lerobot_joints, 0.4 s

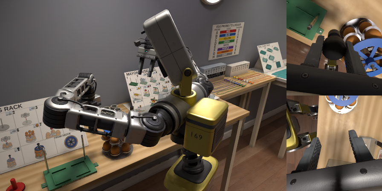R joints 114 42 -63 111 -52 101 -3, 304 -98 1273, 1 34 -94, 100 -4 0, 51. L joints 111 43 -101 106 -75 89 58, 425 170 1082, 1 0 -100, -5 -100 0, 36. Torso joints 457. Base. Camera -304 738 1617, 54 -73 -41, -80 -59 0
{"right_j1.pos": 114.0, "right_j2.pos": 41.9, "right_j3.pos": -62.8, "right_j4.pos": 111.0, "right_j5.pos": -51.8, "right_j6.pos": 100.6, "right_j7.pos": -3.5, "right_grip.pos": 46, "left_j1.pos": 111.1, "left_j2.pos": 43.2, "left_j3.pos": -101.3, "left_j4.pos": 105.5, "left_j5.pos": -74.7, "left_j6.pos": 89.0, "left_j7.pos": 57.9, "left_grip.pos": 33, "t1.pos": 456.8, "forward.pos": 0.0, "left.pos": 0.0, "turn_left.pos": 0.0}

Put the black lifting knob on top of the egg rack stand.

{"right_j1.pos": 113.9, "right_j2.pos": 41.9, "right_j3.pos": -62.9, "right_j4.pos": 111.1, "right_j5.pos": -51.9, "right_j6.pos": 100.5, "right_j7.pos": -3.5, "right_grip.pos": 46, "left_j1.pos": 116.8, "left_j2.pos": 34.9, "left_j3.pos": -99.4, "left_j4.pos": 113.3, "left_j5.pos": -67.5, "left_j6.pos": 87.2, "left_j7.pos": 89.4, "left_grip.pos": 24, "t1.pos": 457.5, "forward.pos": -0.1, "left.pos": 0.0, "turn_left.pos": 0.0}
